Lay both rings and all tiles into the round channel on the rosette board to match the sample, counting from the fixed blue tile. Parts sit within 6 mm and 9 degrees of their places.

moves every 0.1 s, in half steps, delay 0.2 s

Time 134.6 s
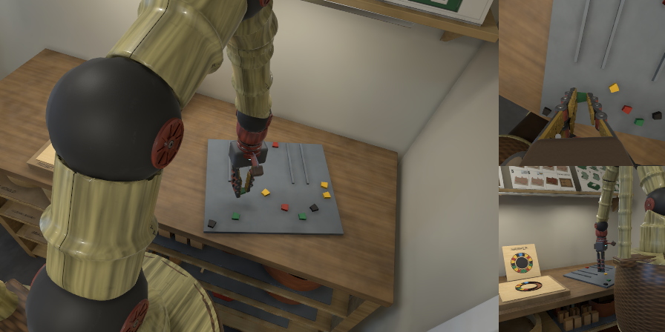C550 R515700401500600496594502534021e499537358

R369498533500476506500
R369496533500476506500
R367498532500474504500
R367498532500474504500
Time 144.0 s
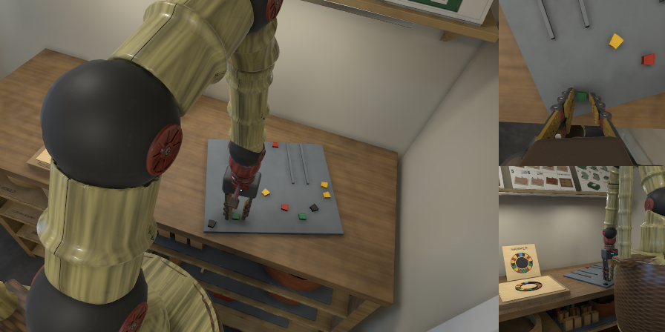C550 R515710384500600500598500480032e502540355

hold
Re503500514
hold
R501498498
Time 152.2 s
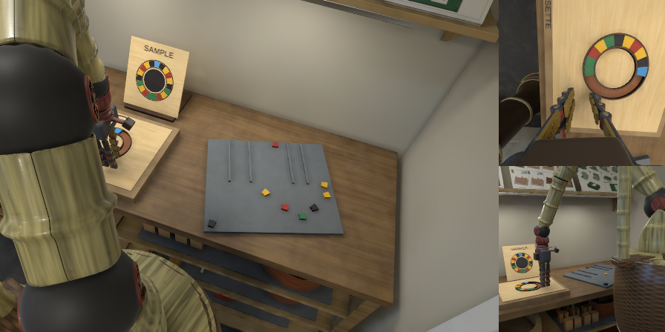C550 R425702418499600500519500598032e442542365

R617496430499504497500
R617498430499504497500
R618498428499504497500
R617498430501504498500
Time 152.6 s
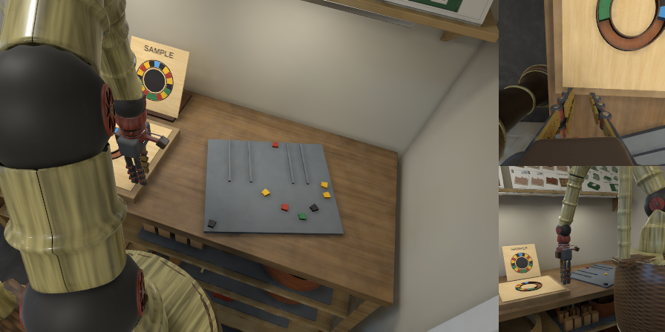C550 R450702403499600500521500598032e456536361

R617498430
R617500430498504499500
R614504433
R605510440499504497500
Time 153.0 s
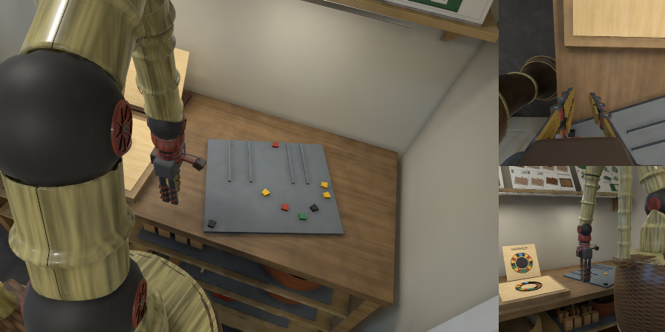C550 R472702391499600501523500597032e469533358

R589516447
R567516460
R548516469499502497500
R529512481
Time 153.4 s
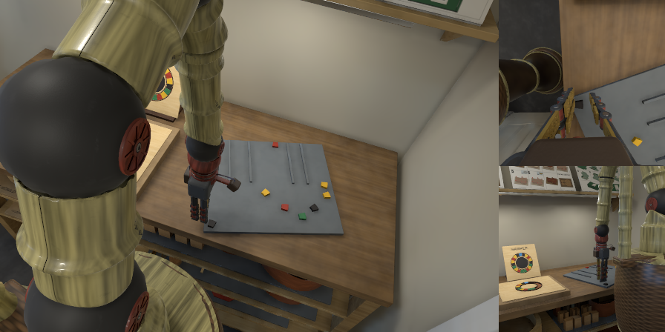C550 R494705378499600500525500597032e487534353

R514508491
hold
hold
R501498498
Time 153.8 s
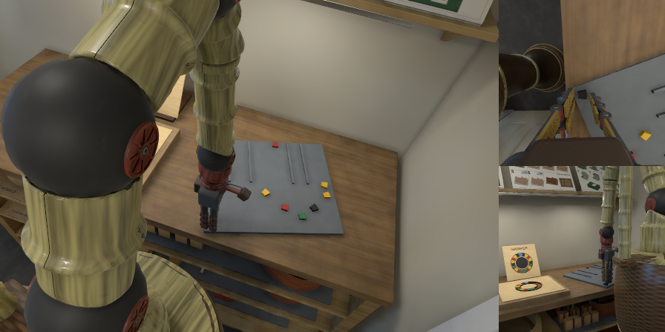C550 R498708376500600500526500597032e491536354

hold
hold
hold
R501502498
R499508497502498501500
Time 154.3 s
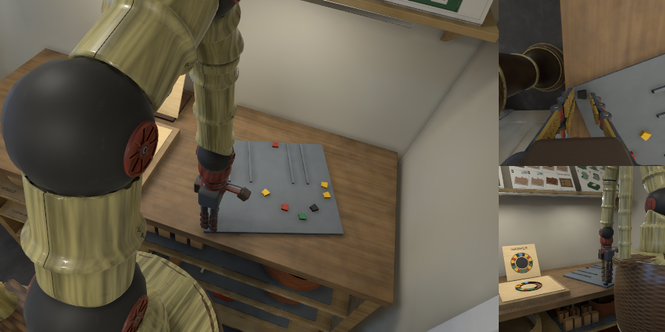C550 R498708376500600500526500597032e491536354

R499512497
R501512498
Re505508526
hold
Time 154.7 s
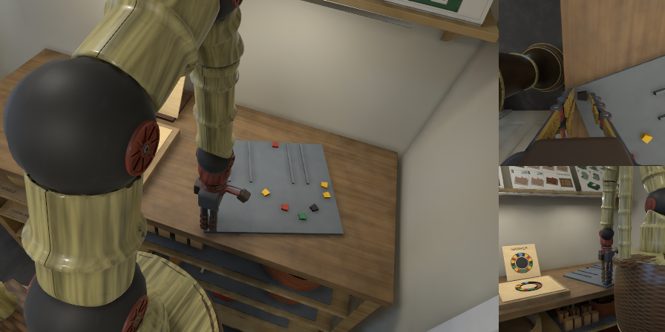C550 R498710376500600500525500597032e491538355

hold
R500498496
hold
hold
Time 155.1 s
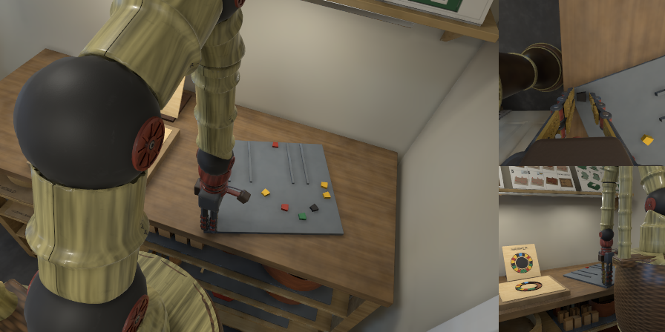C550 R498711376500600500525500597032e491538356

R501496498500500500486
hold
hold
hold
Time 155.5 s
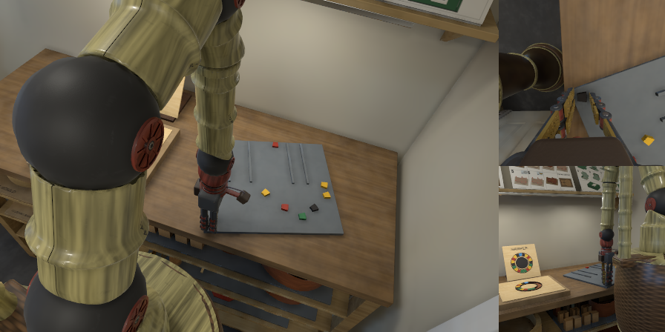C550 R498711376500600500525500597032e491539356

hold
hold
hold
R501498498500500500495
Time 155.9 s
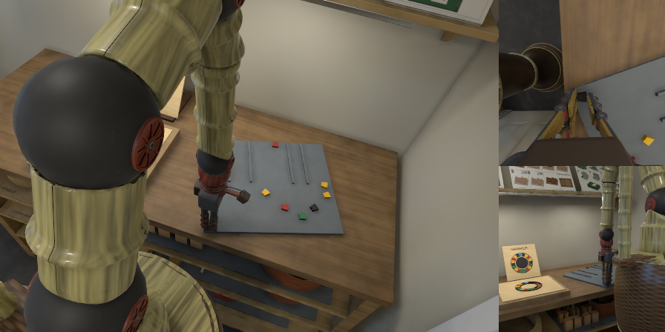C550 R498711376500600500525500597021e491538356

hold
hold
hold
hold
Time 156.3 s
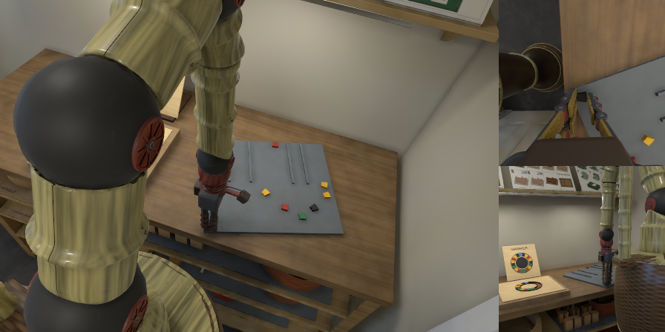C550 R498711376500600500525500597021e491539357

hold
R501500498
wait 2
R501490498
R497478501
R485462511501502498500
R469454524501504498500
R446458552503508499500
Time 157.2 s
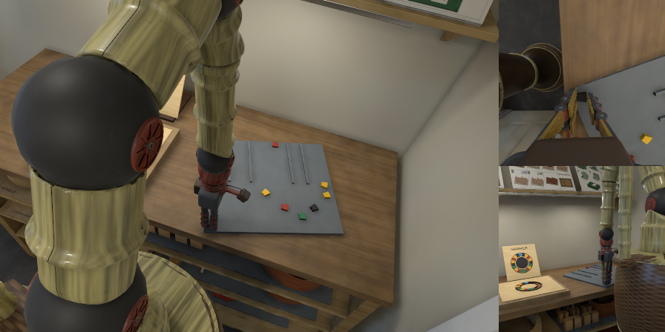C550 R497708377500600500526500597021e489535355

R422470573502510501500
R407482590503512499500
R400492598504514500500
R397496600504516501500
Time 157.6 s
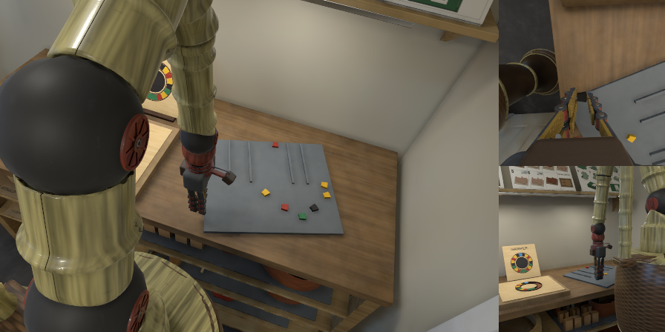C550 R484701389502600502531498595021e476532357

R397496600506516502500
R397496600506514502500
R397496600506514500500
R397496600504514500500
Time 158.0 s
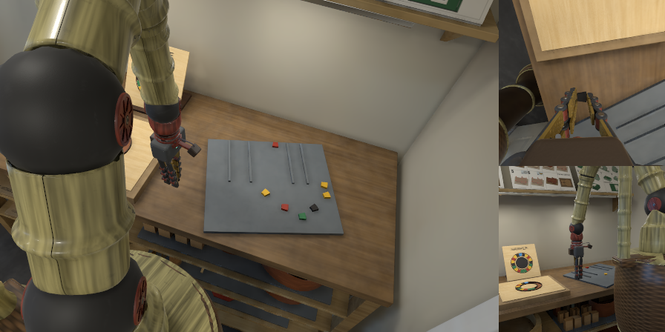C550 R465701408503600503541496591021e464536362

R395498599504514500500
R398498598506514502500
R401498595506514502500
R412498584506514502500
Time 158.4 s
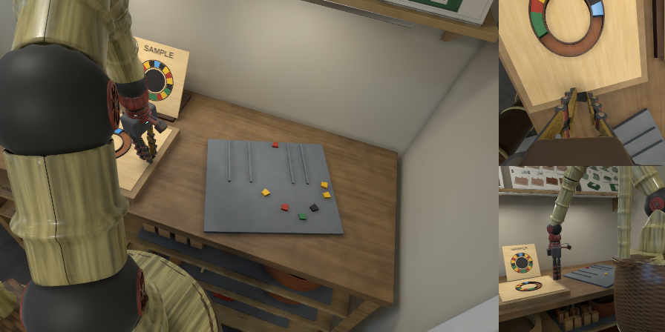C550 R440701432506600505551493586021e447546370

R425500572506512500500
R442502555504508500500
R460502538504506501500
R478500519
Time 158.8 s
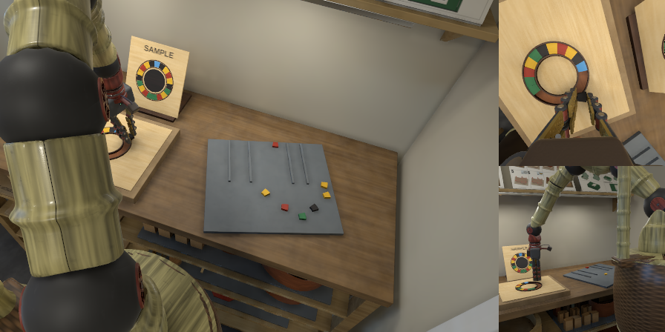C550 R422702450507600507559490580021e438556376

R493498508
hold
R501496498
hold
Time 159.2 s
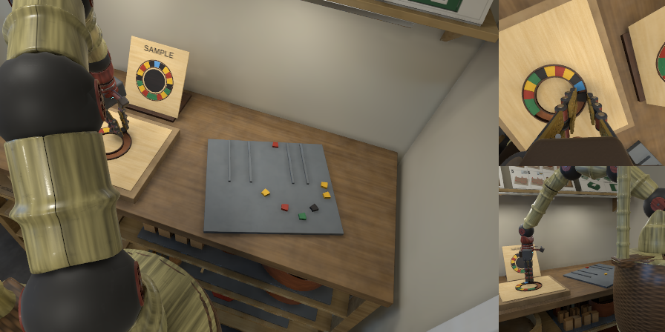C550 R418702454506599508560490579021e437558377

hold
hold
hold
hold
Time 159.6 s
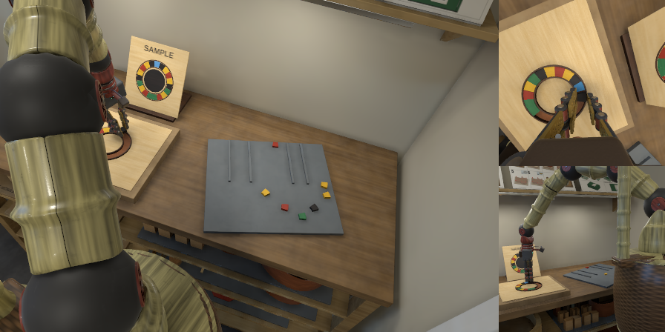C550 R417703454506599508560490579021e437558377

hold
hold
R501494496
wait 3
R501500496
R501504496
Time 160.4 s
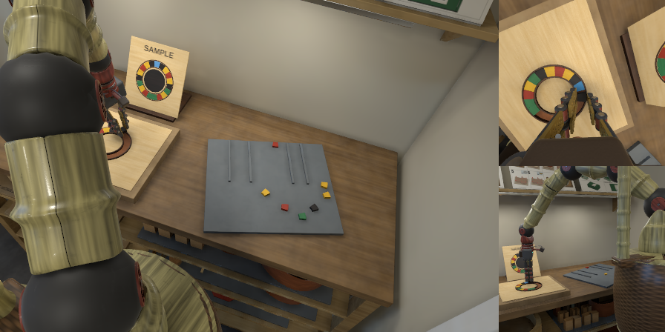C550 R418702454506599508560490579021e437558377

R501506496
R501504496
R500502494
R497500492
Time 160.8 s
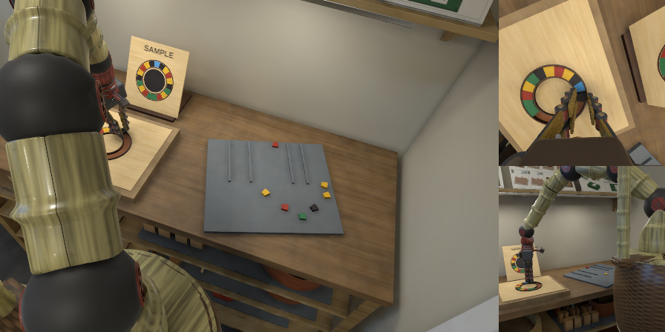C550 R418704454506599508560490579021e437559377

R498498495497498503500
R498498499491496507500
R500498500488496508500
R500500500491496507500
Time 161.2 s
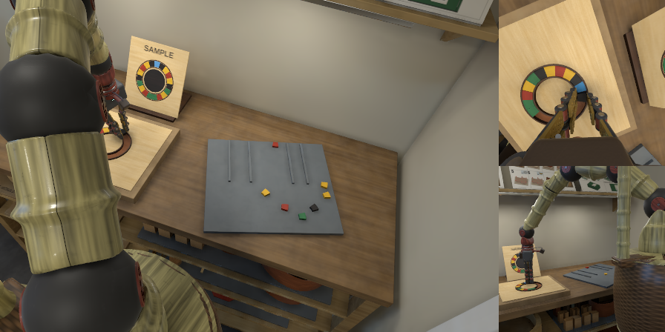C550 R417704454505600506560492580021e437559377

R500498500496498505500
hold
hold
R500496496500500500511
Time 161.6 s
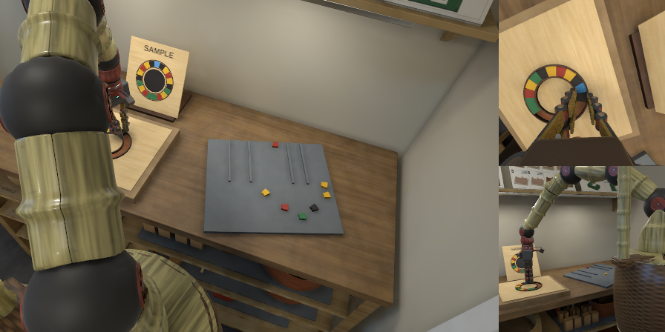C550 R417705454500600500558500581021e439562380

hold
hold
hold
hold
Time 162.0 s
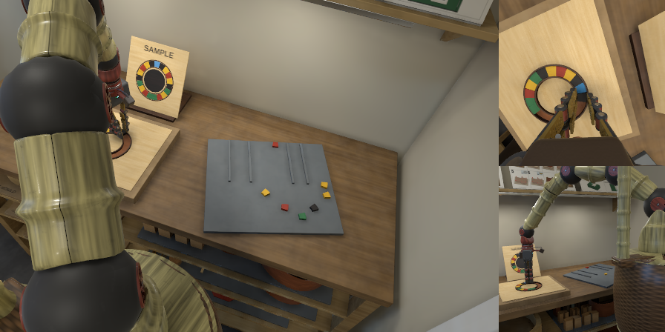C550 R417705454500600500558500581025e439562380

R503496499
hold
hold
hold
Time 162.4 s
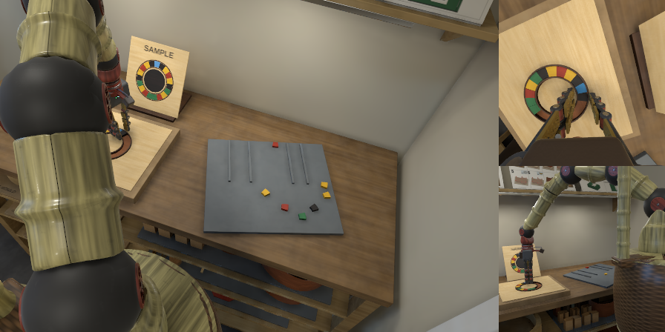C550 R417705454500600500558500581032e439562380

R501492496
R504490495
R517486489500502500500
R537484482
R567484470500504500500
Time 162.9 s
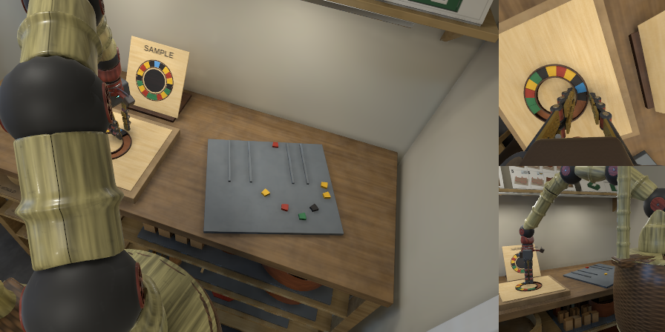C550 R418704454500600500558500581032e440561379

R592488461500504500500
R612492454500504500500
R620496450500506500500
R623496449500506500500
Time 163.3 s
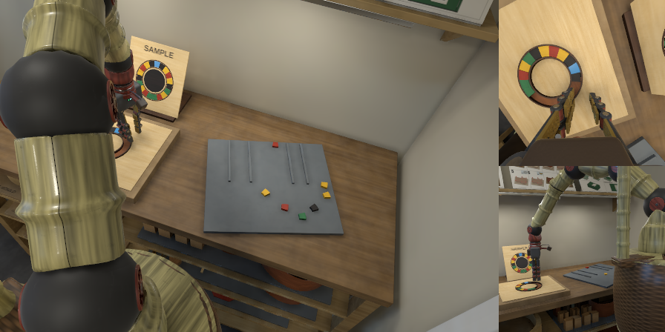C550 R430702449500600500560500580032e446555378

R622496451498506499500
R621498448499506497500
R620498450499506497500
R621496448499506497500
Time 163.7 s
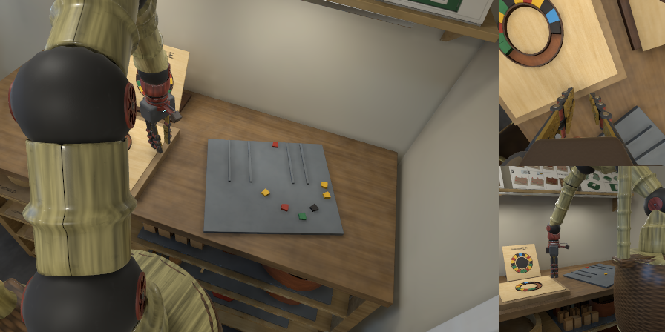C550 R456702439499600500563500577032e461549374

R623496449501506498500
R623496447500506500500
R623496449498506499500
R624496452499506497500
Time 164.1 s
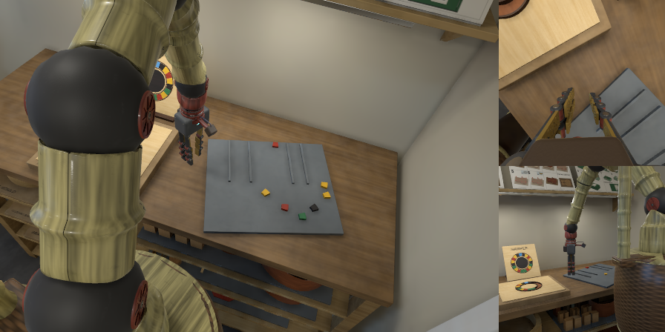C550 R482702429499600501567500575032e476545370

R622498451499506497500
R620500450
R618504451499504497500
R607510456499506497500
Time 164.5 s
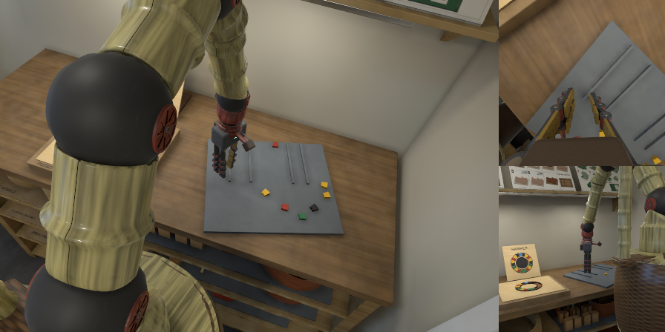C550 R511702418499600500570501571032e496543364

R592514461501506498500
R570516469
R549516478499502497500
R528512489
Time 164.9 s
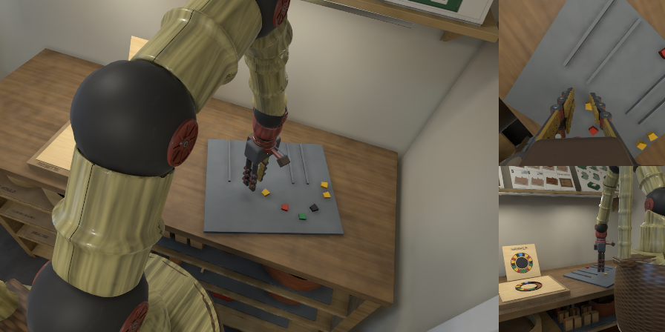C550 R530704410499600500572501569032e506545361

R513506494
hold
hold
hold
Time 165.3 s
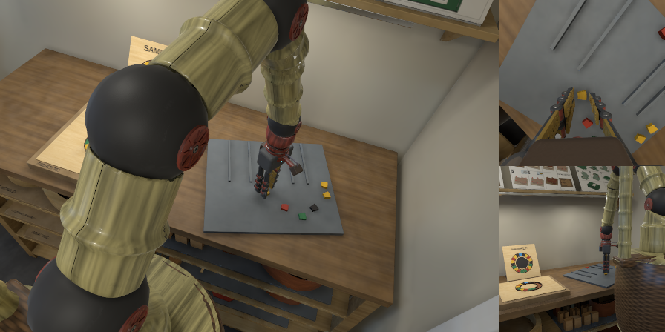C550 R538708407500600500573500568032e511548360

R501498498
hold
hold
R500498500
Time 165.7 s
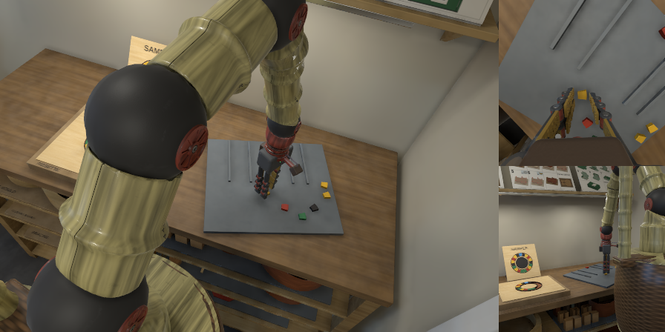C550 R538708407500600500573500568032e511548360

hold
hold
hold
R500504496
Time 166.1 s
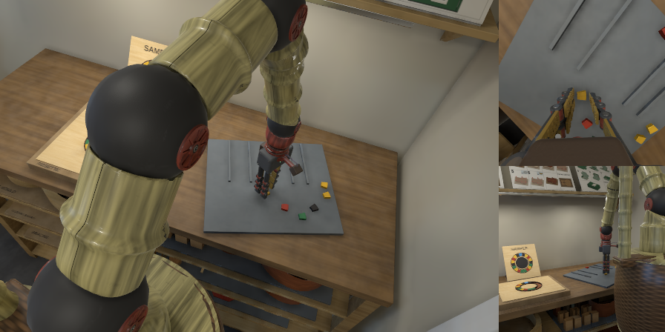C550 R538708408500600500573500568032e511548360

R500510496502498501500
R500512496
R501510498
hold
hold
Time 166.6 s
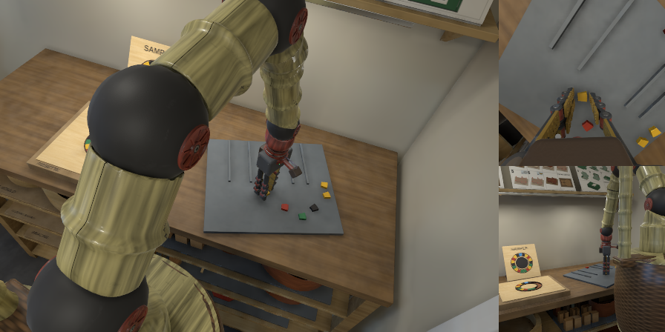C550 R537711407500600500572500569032e511550361

R501496498
hold
R501496498500500500485
hold
hold
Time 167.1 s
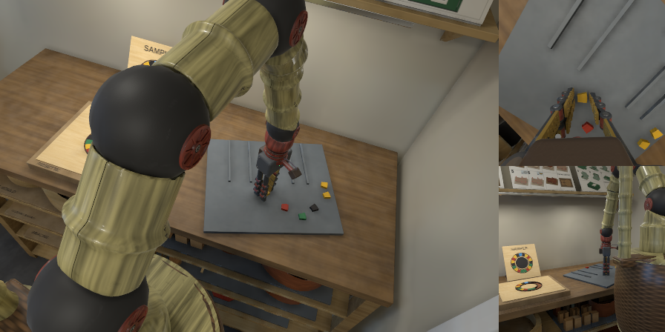C550 R538711407500600500572500569032e511550361

hold
hold
hold
hold
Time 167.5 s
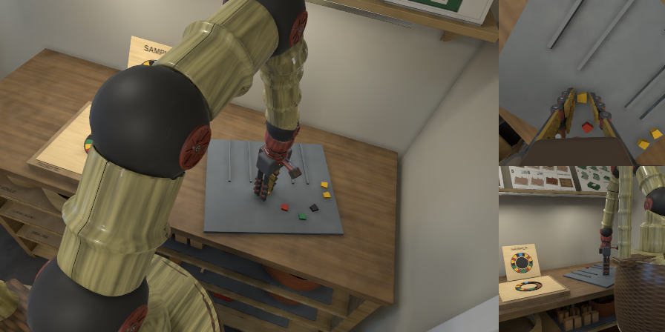C550 R538711407500600500572500569029e511550361

hold
hold
R501498496500500500495
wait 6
R499486497
R496474499
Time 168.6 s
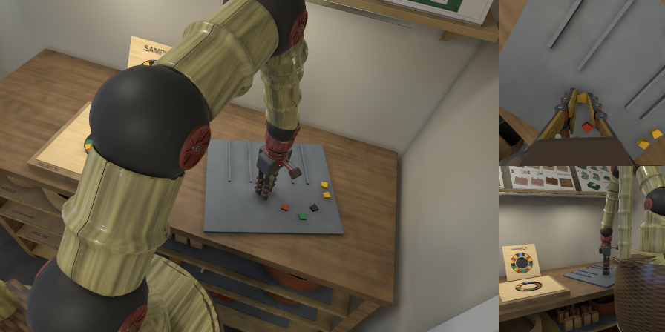C550 R538711407500600500572500569021e512550361

R483460506
R461456513501502498500
R428460526501504498500
R398468536501504498500
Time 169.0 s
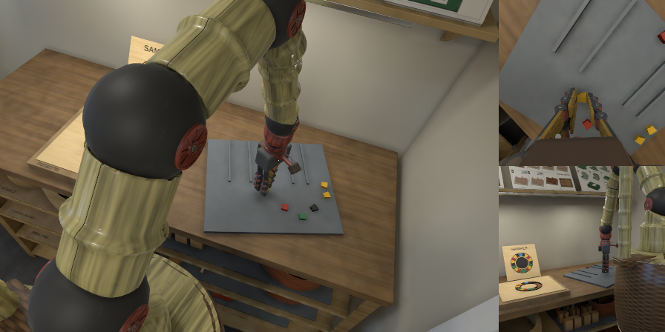C550 R534705409501600501573499569021e507545360

R378482543501504498500
R370492546503504499500
R369496550503506499500
R369496550504506501500
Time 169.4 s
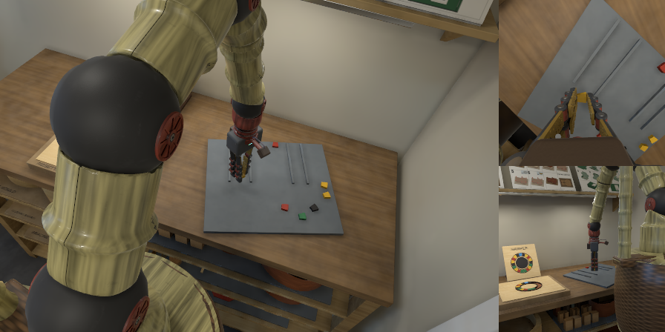C550 R510701418503600501575497566021e491542364

R368496547504506501500
R368496547503506499500
R368496547503506499500
R368498547504506500500
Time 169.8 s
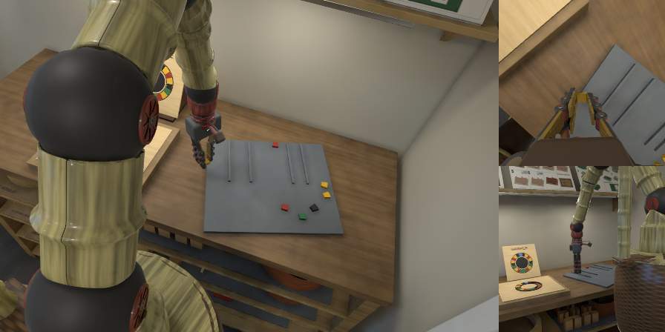C550 R485701427505600503577495563021e478542367

R368498547
R369498546502504501500
R370496548503506499500
R373498545503506499500
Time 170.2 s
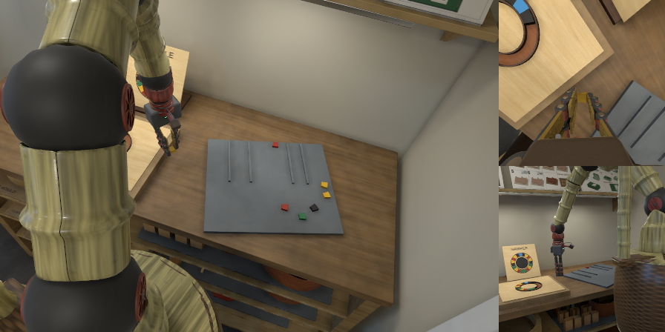C550 R457701437507600504579492560021e460546371

R385500541504504500500
R403502535504504501500
R428502526
R450502517502502501500
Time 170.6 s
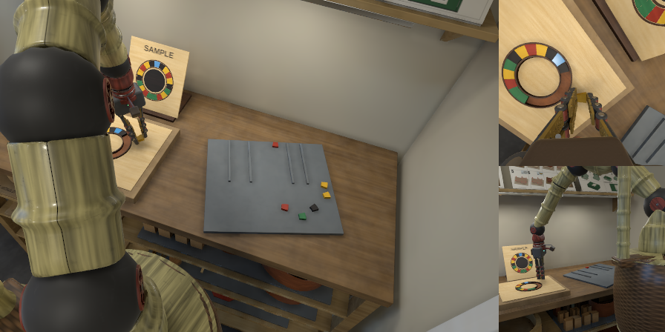C550 R429702448509599505582490556021e442554375

R471500508
R487500501
R496496500
Re496506511
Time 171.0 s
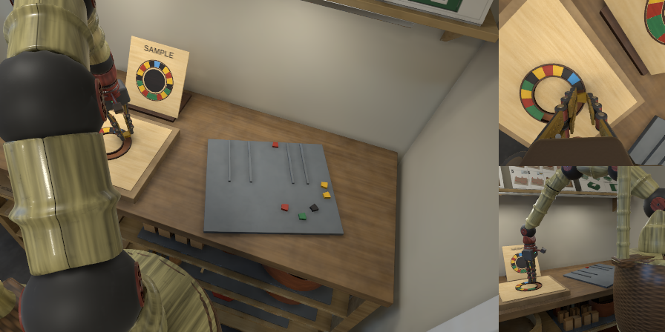C550 R421703451509599506582489556021e438558376

hold
hold
hold
hold
